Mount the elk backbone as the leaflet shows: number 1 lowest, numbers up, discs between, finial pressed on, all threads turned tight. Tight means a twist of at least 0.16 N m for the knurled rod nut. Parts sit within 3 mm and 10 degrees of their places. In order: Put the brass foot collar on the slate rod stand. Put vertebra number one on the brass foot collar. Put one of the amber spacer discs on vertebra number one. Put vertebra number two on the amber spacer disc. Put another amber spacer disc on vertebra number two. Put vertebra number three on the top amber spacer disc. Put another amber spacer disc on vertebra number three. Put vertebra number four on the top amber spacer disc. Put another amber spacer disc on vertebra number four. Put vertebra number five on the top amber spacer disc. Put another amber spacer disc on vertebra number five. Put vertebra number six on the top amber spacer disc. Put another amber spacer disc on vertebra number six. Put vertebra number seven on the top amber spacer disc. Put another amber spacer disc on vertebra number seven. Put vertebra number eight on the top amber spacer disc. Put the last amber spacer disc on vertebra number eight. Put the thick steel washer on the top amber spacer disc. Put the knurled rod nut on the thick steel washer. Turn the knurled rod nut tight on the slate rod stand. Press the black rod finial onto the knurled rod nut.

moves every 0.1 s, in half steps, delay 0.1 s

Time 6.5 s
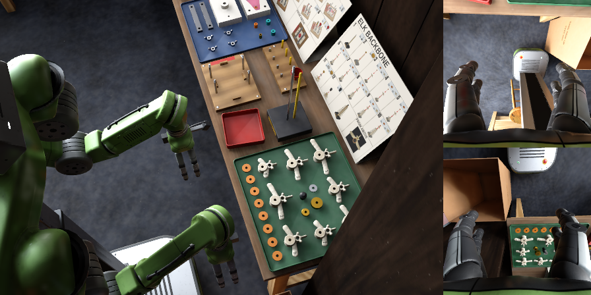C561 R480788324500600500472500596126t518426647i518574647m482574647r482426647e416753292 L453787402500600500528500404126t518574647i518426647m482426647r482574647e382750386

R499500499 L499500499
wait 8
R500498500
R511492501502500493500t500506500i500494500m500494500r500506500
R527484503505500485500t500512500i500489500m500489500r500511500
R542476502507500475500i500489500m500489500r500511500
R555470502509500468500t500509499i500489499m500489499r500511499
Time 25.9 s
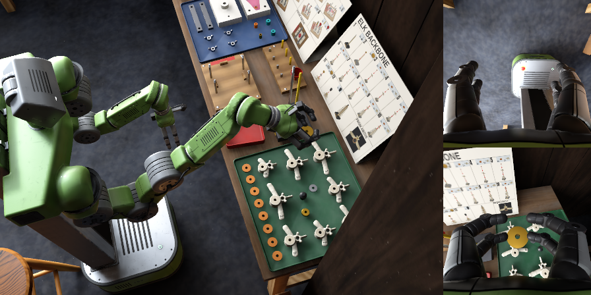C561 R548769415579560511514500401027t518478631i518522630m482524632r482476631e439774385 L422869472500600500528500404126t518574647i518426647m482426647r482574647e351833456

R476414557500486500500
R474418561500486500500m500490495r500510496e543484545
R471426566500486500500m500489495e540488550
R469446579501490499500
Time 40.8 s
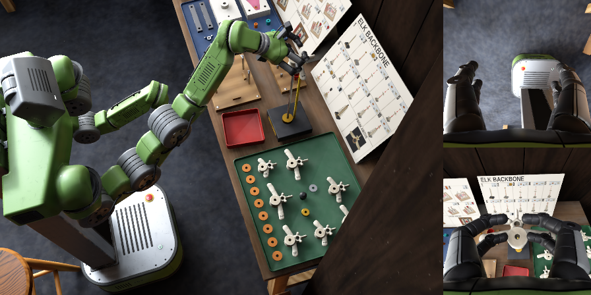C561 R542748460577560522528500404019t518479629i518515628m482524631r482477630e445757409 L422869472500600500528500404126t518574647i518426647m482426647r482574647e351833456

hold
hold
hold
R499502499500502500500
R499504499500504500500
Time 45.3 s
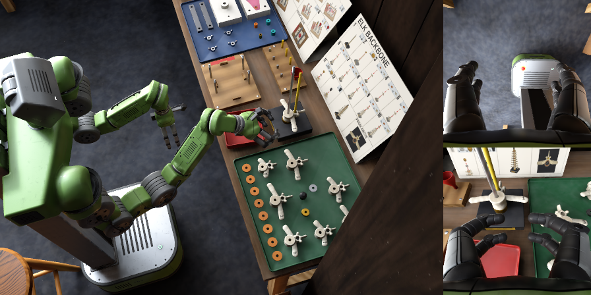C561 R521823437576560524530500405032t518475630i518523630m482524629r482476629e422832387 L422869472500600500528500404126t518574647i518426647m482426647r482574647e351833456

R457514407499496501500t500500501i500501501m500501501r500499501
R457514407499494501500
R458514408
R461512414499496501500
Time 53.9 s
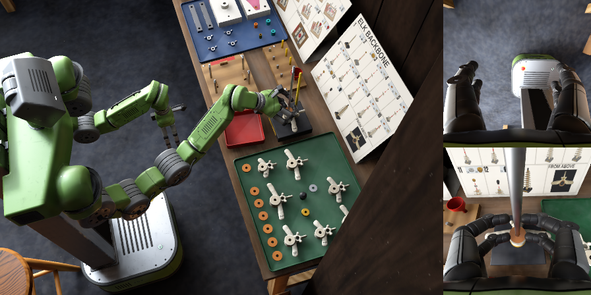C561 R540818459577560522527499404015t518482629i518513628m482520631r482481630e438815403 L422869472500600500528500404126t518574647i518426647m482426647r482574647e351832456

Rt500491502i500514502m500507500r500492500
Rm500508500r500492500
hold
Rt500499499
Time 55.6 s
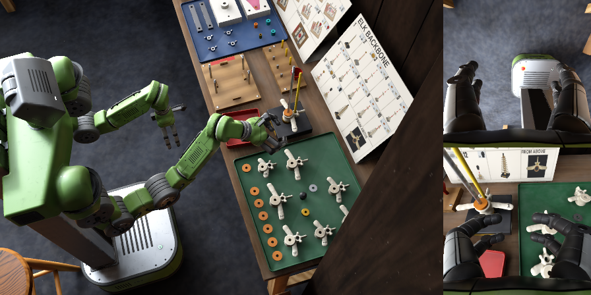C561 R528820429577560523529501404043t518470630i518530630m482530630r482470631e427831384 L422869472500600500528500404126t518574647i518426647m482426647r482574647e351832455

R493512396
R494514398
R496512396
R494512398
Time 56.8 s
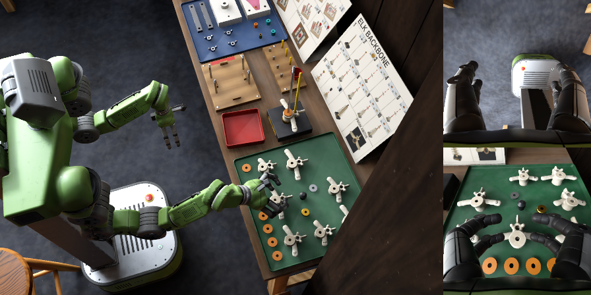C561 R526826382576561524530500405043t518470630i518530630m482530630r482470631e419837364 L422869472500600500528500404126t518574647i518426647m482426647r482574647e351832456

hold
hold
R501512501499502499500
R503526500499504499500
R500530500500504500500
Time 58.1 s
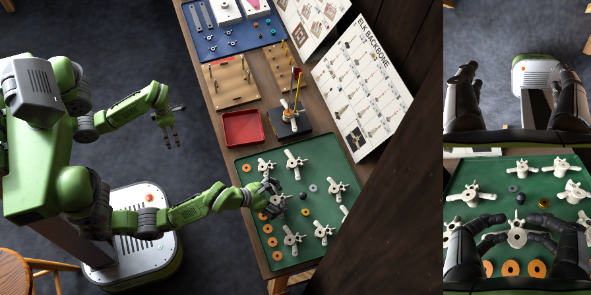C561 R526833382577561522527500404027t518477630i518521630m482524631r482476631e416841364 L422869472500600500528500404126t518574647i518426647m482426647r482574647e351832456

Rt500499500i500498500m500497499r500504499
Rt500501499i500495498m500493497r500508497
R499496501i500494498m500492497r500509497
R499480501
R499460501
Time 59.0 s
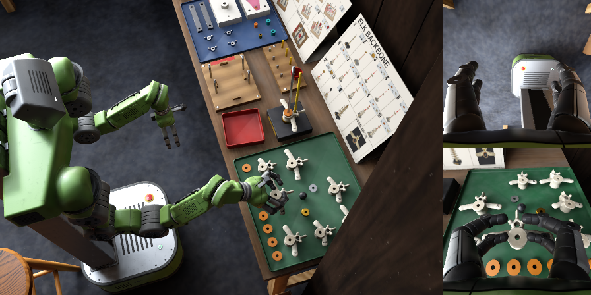C561 R527821384577560522527500404019t518479629i518515628m482524630r482477631e422835365 L422869472500600500528500404126t518574647i518426647m482426647r482574647e351833456

R508412554e545442529 Le500502500
R510412556
R508412554
R507412553
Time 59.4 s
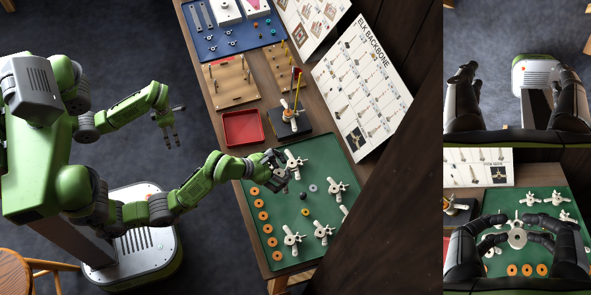C561 R529802395576561522527500404019t518479629i518514628m482524630r482477631e432822371 L422869472500600500528500404126t518574647i518426647m482426647r482574647e351832456

R507410556
R507412556
R508412554
R508412554
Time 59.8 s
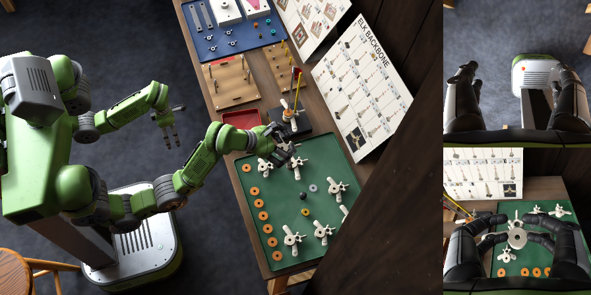C561 R531783407576561521527500404019t518479629i518514628m482524630r482477631e439806379 L422869472500600500528500404126t518574647i518426647m482426647r482574647e351832456

R507412553
R507412553
R508412554
R510414556
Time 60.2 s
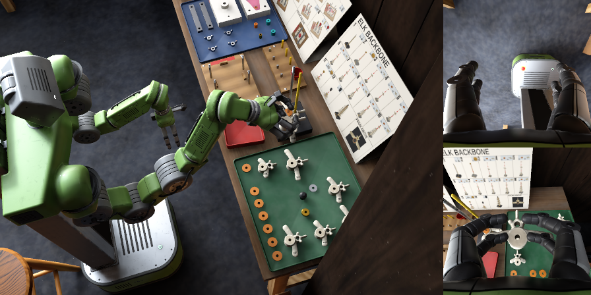C561 R534761420576561521527500404019t518479629i518514628m482524630r482477631e445782389 L422869472500600500528500404126t518574647i518426647m482426647r482574647e351832456

R509420561
R510430571
R512448583
R518468592
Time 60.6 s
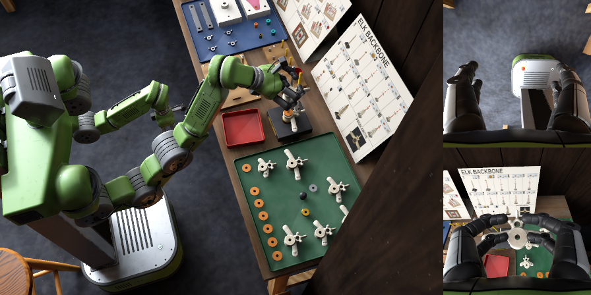C561 R537747433576562521527500404019t518479629i518514628m482524630r482477631e446767396 L422869472500600500528500404126t518574647i518426647m482426647r482574647e351832456

R517488594
R516500590
R513510572
R509518546
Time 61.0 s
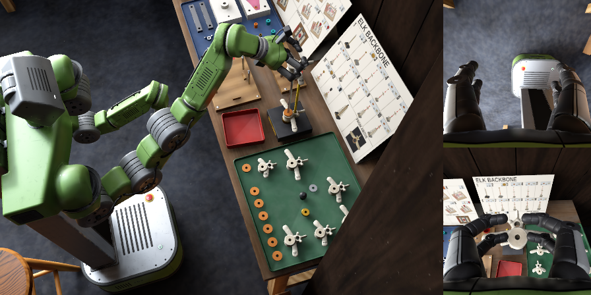C561 R540743453576562521527500404019t518479629i518514628m482523630r482477631e445754405 L422869472500600500528500404126t518574647i518426647m482426647r482574647e351832456

R506526522e506530513
R503528506
R500520500
hold
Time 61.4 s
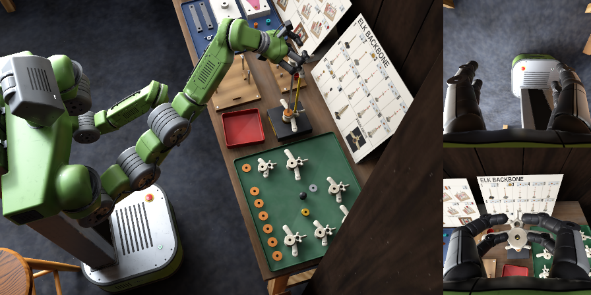C561 R542748460576561521527500404019t518479629i518514628m482523630r482477631e446758409 L422869472500600500528500404126t518574647i518426647m482426647r482574647e351832456

hold
hold
hold
hold
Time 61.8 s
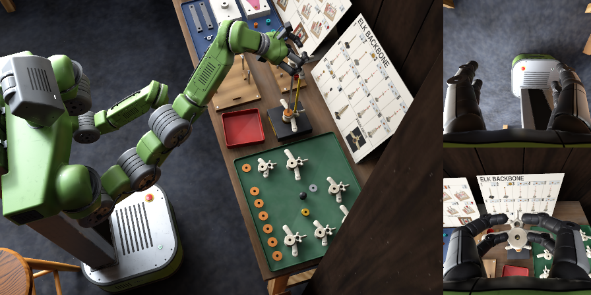C561 R542749460577561522527500404019t518479629i518514628m482523630r482477631e446758409 L422869472500600500528500404126t518574647i518426647m482426647r482574647e351832456

R499498496
hold
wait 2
R499504499
R500508497
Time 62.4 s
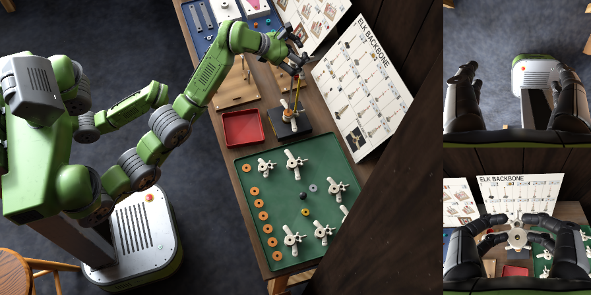C561 R542749460577561522527500404019t518479629i518514628m482523630r482477631e446758409 L422869472500600500528500404126t518574647i518426647m482426647r482574647e351832456

R500510497
R497510497
R497508497
hold
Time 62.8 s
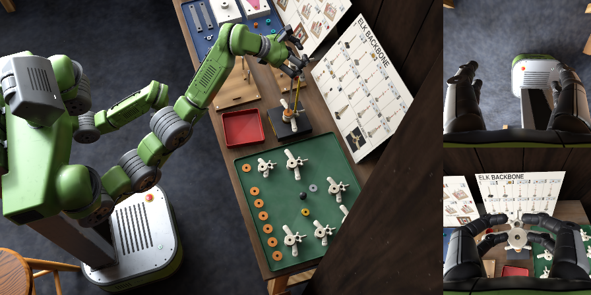C561 R542751460577561522527500404019t518479629i518514628m482523630r482477631e446761409 L422869472500600500528500404126t518574647i518426647m482426647r482574647e351832456

hold
R497520497
R497544497
R499568499
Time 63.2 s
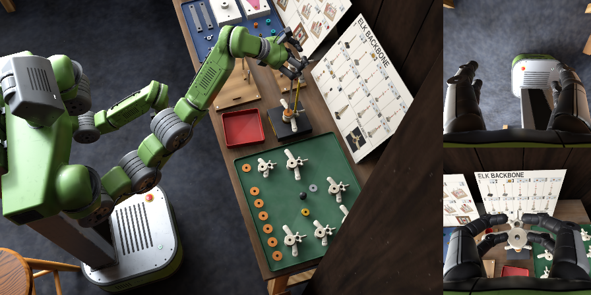C561 R542755459577561522527500404019t518479629i518514628m482523630r482477631e446763409 L422869472500600500528500404126t518574647i518426647m482426647r482574647e351832456

R499584499
R499598499
R499600499
R499600499
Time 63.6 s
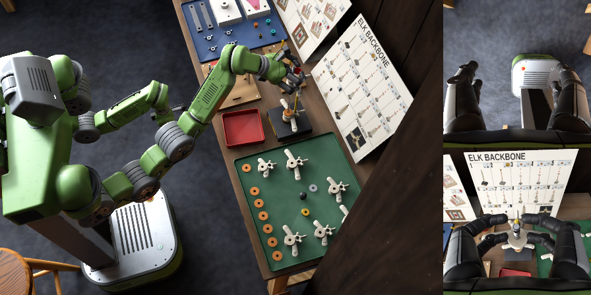C561 R542774460577560522528500404019t518479629i518514628m482523630r482477631e446780409 L422869472500600500528500404126t518574647i518426647m482426647r482574647e351832456

R500600497e492584491
R500600497
R499598499500500500500
R499588499
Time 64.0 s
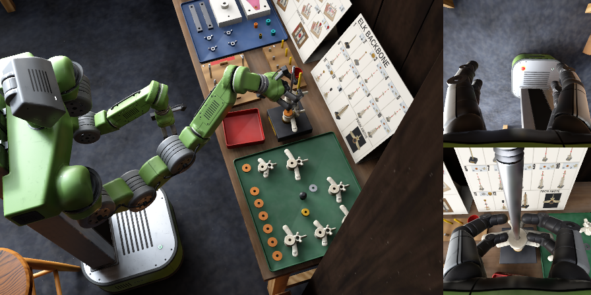C561 R542799460577560522527500404019t518479629i518514628m482523630r482477631e443802406 L422869472500600500528500404126t518574647i518426647m482426647r482574647e351833456

R499582499
R499560499
R499538499
R499518499t500498500i500504500m500496498r500503498
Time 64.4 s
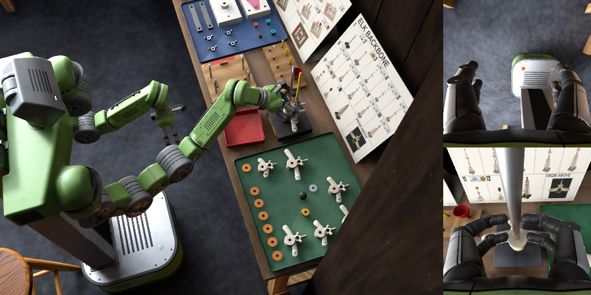C561 R542812459577560522528500404019t518479629i518514628m482523630r482477631e441810405 L422869472500600500528500404126t518574647i518426647m482426647r482574647e351833456

Rt500494501i500511502m500503500r500497500
Rt500491501i500515502m500507500r500493500
Rt500492502i500513502m500507501r500492501
Rt500495501m500506501r500494500
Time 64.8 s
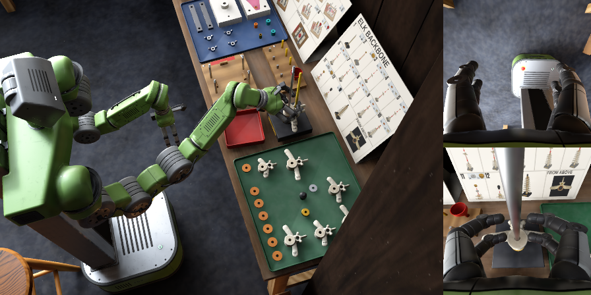C561 R542813460577560522528500404036t518472630i518525630m482527630r482473631e440812404 L422869472500600500528500404126t518574647i518426647m482426647r482574647e351833456

Rm500503500r500497500
Rm500501500
hold
R495498497
R479496492
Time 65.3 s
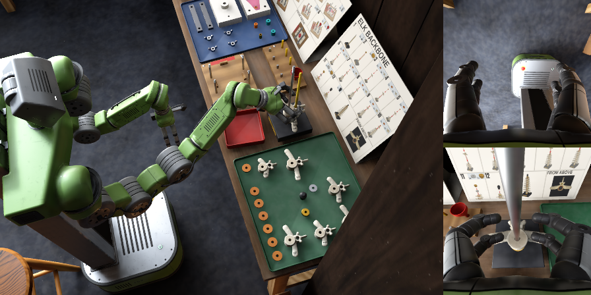C561 R542813459577560522528500404045t518469631i518530631m482531631r482469631e440812404 L422869472500600500528500404126t518574647i518426647m482426647r482574647e351833456

R461492487t500501500i500497500m500497500r500503500
R446490476t500504500i500495500m500495500r500505500
R440492463500502500500i500495500m500495500r500505500
R448504442500506500500t500506500i500496500m500495500r500505500
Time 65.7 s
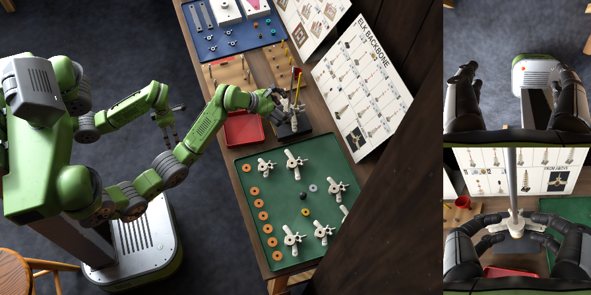C561 R531812454577560522527500404039t518472631i518527631m482527631r482473631e434818401 L422869472500600500528500404126t518574647i518426647m482426647r482574647e351833456

R459516421500510500500t500502499i500497499m500498499r500503499
R467522409499510501500i500499500m500498500r500502500
R470524406499512501500t500499499i500498499r500502499
R470524406499512501500t500501499i500495499m500495499r500505499
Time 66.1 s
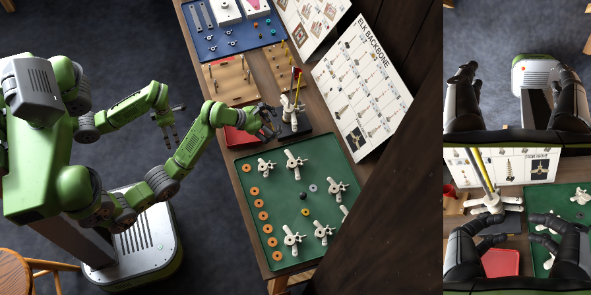C561 R523816436579560516520500402034t518474630i518524630m482525630r482476630e426828391 L422869472500600500528500404126t518574647i518426647m482426647r482574647e351833456

R468524405499512501500t500500501i500499500m500499500r500501500
R468524405499512501500t500501501i500501501m500501501r500499501
R468526405499512501500t500501501i500503501m500502501
R470526406500512500500
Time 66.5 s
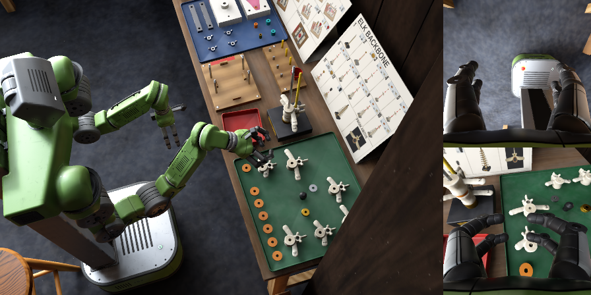C561 R517821418579560511514500401032t518474631i518523630m482523631r482477630e420834383 L422869472500600500528500404126t518574647i518426647m482426647r482574647e351833456

R468524408500512500500r500499500
R469522412499512501500
R473522419499510501500
R481516439499508501500
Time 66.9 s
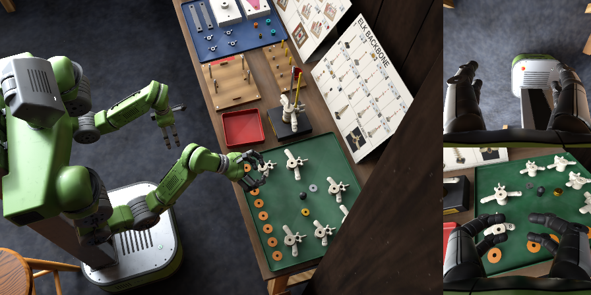C561 R510827397580560504505500400033t518475631i518524631m482524631r482476631e408841372 L422869472500600500528500404126t518574647i518426647m482426647r482574647e352833456

R488510460499506501500
R493504480500504500500
hold
hold
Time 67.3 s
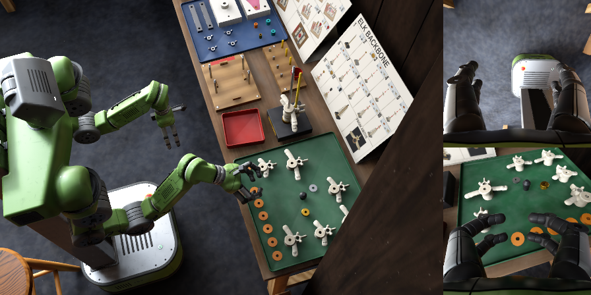C561 R509828391580560502502500400033t518475631i518524631m482524631r482476631e405842370 L422869472500600500528500404126t518574647i518426647m482426647r482574647e352833456

hold
hold
hold
R499498501
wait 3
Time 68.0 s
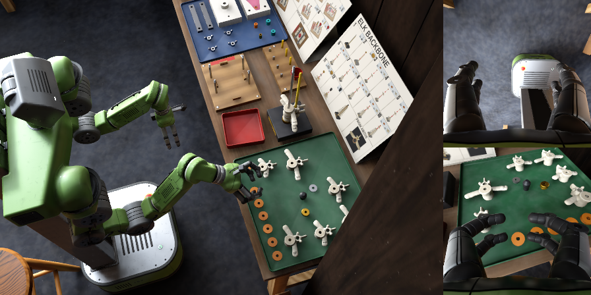C561 R509828392580560502502500400033t518475631i518524631m482524631r482476631e406842370 L422869472500600500528500404126t518574647i518426647m482426647r482574647e352833456

R499518499
R499538499
R499540496
R497534497t500503500i500497500m500497500r500503500
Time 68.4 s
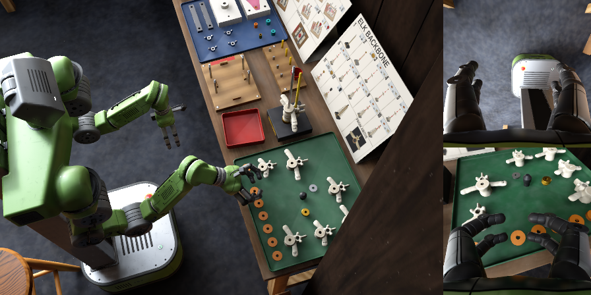C561 R509833392580560502502500400033t518475631i518524631m482524631r482476631e404844369 L422869472500600500528500404126t518574647i518426647m482426647r482574647e352833456

R499520499t500506500i500495500m500495500r500505500
R499508499t500505500m500495500r500505500
R497502500t500504500i500495500m500495500r500505500
Rr500501500
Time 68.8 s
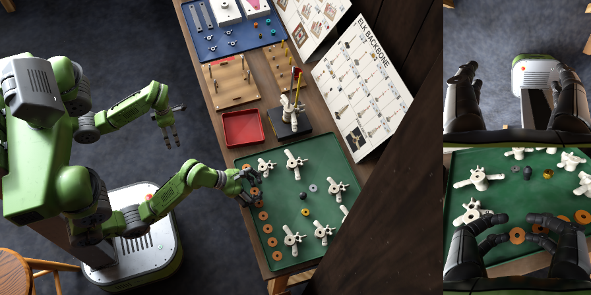C561 R509837391580560502502500400023t518481631i518520631m482520631r482479631e401846368 L422869472500600500528500404126t518574647i518426647m482426647r482574647e352833456

Rt500502500m500500499
Rt500498499i500498499m500496498r500503498
Rt500500498i500496498m500494497r500506497
Rm500493497
Rr500506497
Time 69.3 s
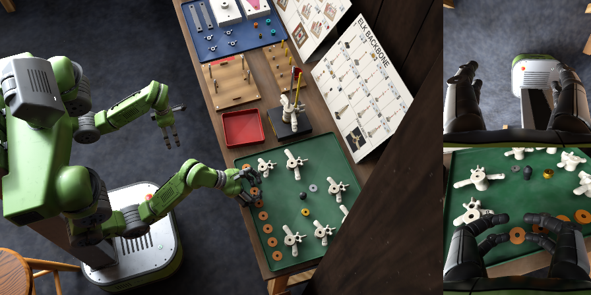C561 R509837391580560502502500400018t518481630i518516629m482520631r482480631e401846368 L422869472500600500528500404126t518574647i518426647m482426647r482574647e352833456

R499496499
R499480499
R499458501
R501432507
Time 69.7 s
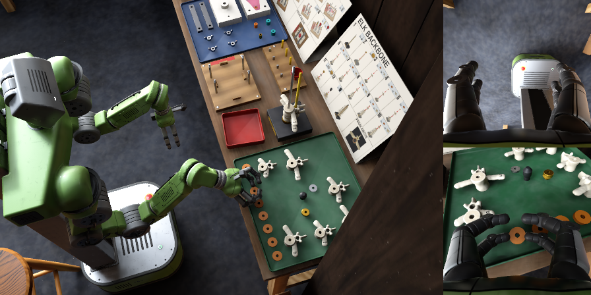C561 R509835391580560502502500400016t518482629i518514629m482520631r482480631e403844369 L422869472500600500528500404126t518574647i518426647m482426647r482574647e352833456

R505412514500498500500
R513404529500494500500
R519404542500492500500
R521404548500492500500
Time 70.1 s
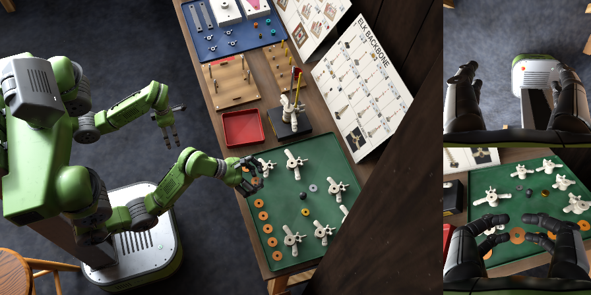C561 R511816396580560504505500400016t518482629i518514629m482520631r482480631e415833375 L422869472500600500528500404126t518574647i518426647m482426647r482574647e352833456

R521404551500490500500
R523404549500490500500
R521404548501490499500
R520404549501492499500e561436542 Le500498500
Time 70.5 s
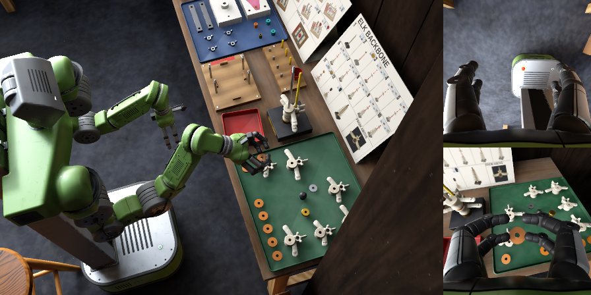C561 R517795408579561509512499401016t518482629i518514629m482520631r482480631e426816382 L422869472500600500528500404126t518574647i518426647m482426647r482574647e351833456

R520404549501492499500e560432543
R523406549501490499500
R521404548501490499500
R520406549501490499500
